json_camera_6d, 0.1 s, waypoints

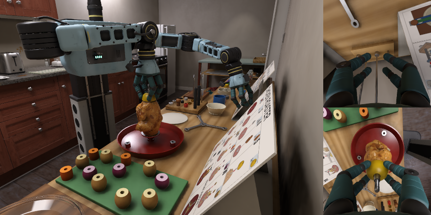R -49 -45 710, 2 94 33, -76 -20 62, 25, tips 19 -20 130, 19 21 130, -19 25 131, -19 -24 131. L 368 -17 839, 29 96 3, 72 -24 65, 25, tips 18 21 131, 19 -21 131, -19 -21 131, -19 21 131. Base. Camera 1197, -2 -94 -34
{"right": {"position": [-0.049, -0.045, 0.710], "rotation": [-0.654, 0.266, -0.708, -0.756, -0.204, 0.622], "gripper": 0.025, "thumb": [0.019, -0.020, 0.130], "index": [0.019, 0.021, 0.130], "middle": [-0.019, 0.025, 0.131], "ring": [-0.019, -0.024, 0.131]}, "left": {"position": [0.368, -0.017, 0.839], "rotation": [-0.633, 0.167, 0.756, 0.717, -0.242, 0.654], "gripper": 0.025, "thumb": [0.018, 0.021, 0.131], "index": [0.019, -0.021, 0.131], "middle": [-0.019, -0.021, 0.131], "ring": [-0.019, 0.021, 0.131]}, "base": [0.000, 0.000, 0.000]}

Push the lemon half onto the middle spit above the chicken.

{"right": {"position": [-0.050, -0.044, 0.707], "rotation": [-0.652, 0.264, -0.711, -0.758, -0.211, 0.617], "gripper": 0.048, "thumb": [0.018, -0.035, 0.131], "index": [0.019, 0.035, 0.131], "middle": [-0.019, 0.037, 0.131], "ring": [-0.019, -0.036, 0.131]}, "left": {"position": [0.368, -0.017, 0.839], "rotation": [-0.633, 0.167, 0.756, 0.717, -0.242, 0.653], "gripper": 0.026, "thumb": [0.018, 0.021, 0.131], "index": [0.019, -0.021, 0.131], "middle": [-0.019, -0.021, 0.131], "ring": [-0.019, 0.021, 0.131]}, "base": [0.000, 0.000, 0.000]}
